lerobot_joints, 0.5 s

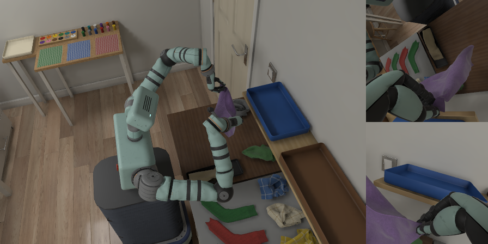R joints 82 35 -19 114 97 -132 128, 521 -45 1174, 17 52 -84, 98 -12 13, 0, tips 13 36 105, 19 42 106, 3 39 106. L joints 123 62 -62 92 144 -110 -50, 514 115 1255, 80 7 -59, 45 59 67, 0, tips 12 -29 105, 18 -40 105, 6 -41 106. Torso joints 202. Base. Camera 180 -884 2262, 8 64 -76, 97 -22 -9
{"right_j1.pos": 81.6, "right_j2.pos": 35.1, "right_j3.pos": -18.6, "right_j4.pos": 114.1, "right_j5.pos": 97.4, "right_j6.pos": -131.8, "right_j7.pos": 128.2, "right_grip.pos": 0, "right_thumb_x.pos": 12.5, "right_thumb_y.pos": 35.9, "right_thumb_z.pos": 105.5, "right_index_x.pos": 18.7, "right_index_y.pos": 42.3, "right_index_z.pos": 105.6, "right_middle_x.pos": 2.9, "right_middle_y.pos": 39.5, "right_middle_z.pos": 105.8, "left_j1.pos": 122.9, "left_j2.pos": 61.6, "left_j3.pos": -61.9, "left_j4.pos": 91.9, "left_j5.pos": 144.0, "left_j6.pos": -110.4, "left_j7.pos": -49.9, "left_grip.pos": 0, "left_thumb_x.pos": 12.5, "left_thumb_y.pos": -29.0, "left_thumb_z.pos": 105.0, "left_index_x.pos": 18.2, "left_index_y.pos": -40.0, "left_index_z.pos": 104.7, "left_middle_x.pos": 6.2, "left_middle_y.pos": -41.0, "left_middle_z.pos": 106.1, "t1.pos": 201.9, "forward.pos": 0.0, "left.pos": 0.0, "turn_left.pos": 0.0}

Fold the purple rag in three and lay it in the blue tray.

{"right_j1.pos": 92.3, "right_j2.pos": 41.8, "right_j3.pos": -19.7, "right_j4.pos": 107.3, "right_j5.pos": 107.9, "right_j6.pos": -140.3, "right_j7.pos": 122.5, "right_grip.pos": 0, "right_thumb_x.pos": 14.8, "right_thumb_y.pos": 60.6, "right_thumb_z.pos": 94.8, "right_index_x.pos": 15.7, "right_index_y.pos": 26.5, "right_index_z.pos": 97.7, "right_middle_x.pos": 4.3, "right_middle_y.pos": 30.8, "right_middle_z.pos": 100.9, "left_j1.pos": 123.8, "left_j2.pos": 56.7, "left_j3.pos": -58.7, "left_j4.pos": 86.7, "left_j5.pos": 144.8, "left_j6.pos": -115.7, "left_j7.pos": -64.1, "left_grip.pos": 0, "left_thumb_x.pos": 14.7, "left_thumb_y.pos": -52.6, "left_thumb_z.pos": 95.0, "left_index_x.pos": 15.8, "left_index_y.pos": -27.0, "left_index_z.pos": 98.1, "left_middle_x.pos": 4.4, "left_middle_y.pos": -32.6, "left_middle_z.pos": 101.5, "t1.pos": 201.3, "forward.pos": -0.1, "left.pos": 0.1, "turn_left.pos": 0.0}
